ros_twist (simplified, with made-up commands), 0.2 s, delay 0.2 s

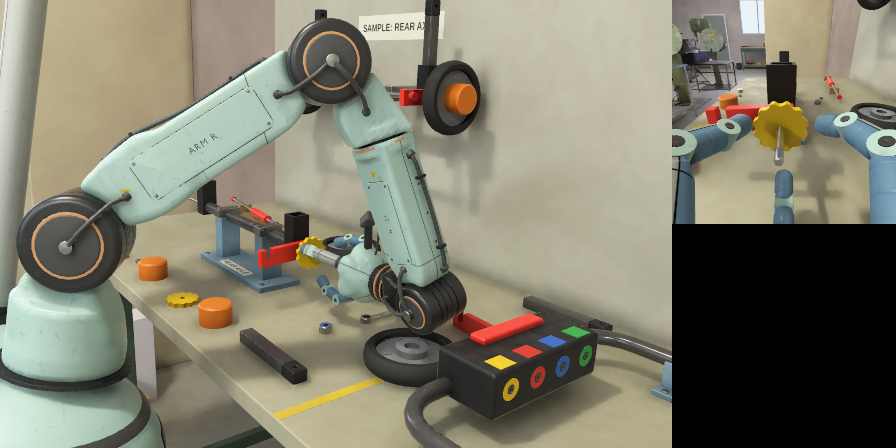R 358 26 99, -1 100 -2, 87 -1 -50, 62, tips 0 -39 146, 34 19 146, -34 20 147. Base. Camera -231 -784 422, 58 77 -25, 80 -60 2

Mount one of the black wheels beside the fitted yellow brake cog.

twist: {linear: {x: 0.001, y: -0.036, z: -0.001}, angular: {x: -0.34, y: 0.00, z: 0.00}}
gripper: {position: 0.063}
thumb: {thumb_x: 0.000, thumb_y: 0.000, thumb_z: 0.000}
index: {index_x: 0.000, index_y: 0.000, index_z: 0.000}
middle: {middle_x: 0.000, middle_y: 0.000, middle_z: 0.000}
cmd_vel: {linear: {x: 0.000, y: 0.000}, angular: {z: 0.00}}
